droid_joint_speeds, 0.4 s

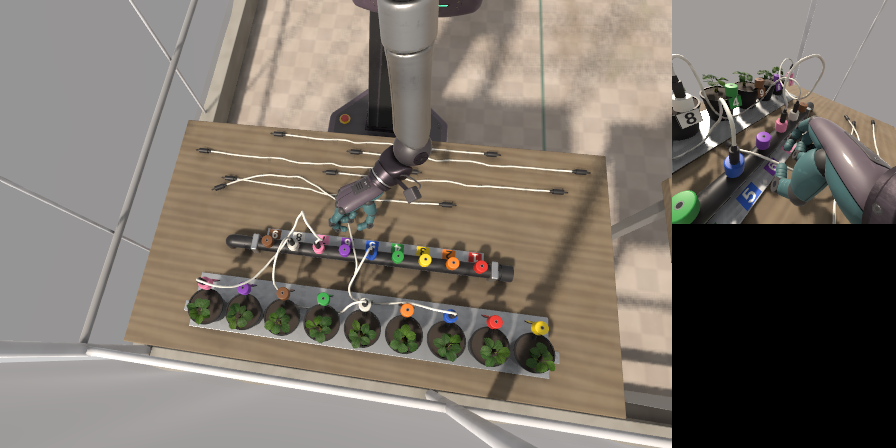R joints -2 68 9 99 62 -54 13, 605 -46 56, 47 -4 -88, 30 -93 20, 10, tips 18 29 107, 18 65 108, 6 43 74, -10 40 66, -22 39 60. Torso joints 799. Base. Camera 865 16 909, -30 -11 -95, -15 99 -7

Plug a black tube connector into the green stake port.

[-0.01, 0.14, -0.01, -0.19, 0.02, 0.03, -0.05, 0.90, 0.000, 0.000, 0.000, 0.000, 0.000, 0.000, 0.000, 0.000, 0.000, 0.000, 0.000, 0.000, 0.000, 0.000, 0.000, 0.000, 0.000, 0.000, 0.000]
